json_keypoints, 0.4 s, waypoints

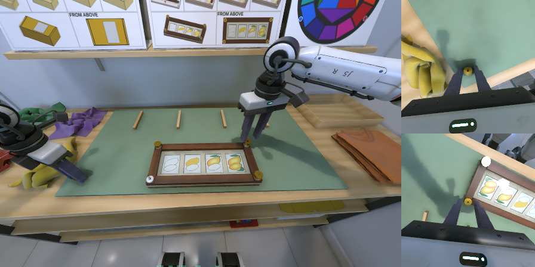R 478 -176 96, 0 0 -100, -28 96 0, 40. L 360 413 24, 0 0 -100, -30 -95 0, 35. Base. Head 0 46. Camera 151 0 444, 70 0 -72, 0 -100 0
{"right": {"points": [477.7, -175.8, 215.8, 485.8, -204.7, 95.9, 469.3, -147.3, 95.8]}, "left": {"points": [359.6, 413.0, 144.4, 351.5, 387.0, 24.3, 368.0, 439.9, 24.5]}, "base": [0.0, 0.0, 0.000], "head": [0.001, 0.798]}

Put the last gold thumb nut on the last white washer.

{"left": {"points": [359.5, 413.0, 144.4, 353.6, 393.7, 24.4, 365.9, 433.2, 24.5]}, "base": [-0.2, 0.0, 0.000]}
